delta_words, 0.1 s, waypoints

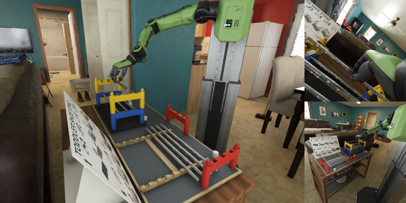R -202 211 924, -27 96 -10, -79 -29 -54, 7, tips 15 35 126, 20 58 127, 5 56 125, -10 40 66. Base. Camera 441, 1 34 94, 100 -3 0

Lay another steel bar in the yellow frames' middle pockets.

R down 2 near 2 ccw 1 close 7t500516495i500492497m500492497r500500501 B500500500
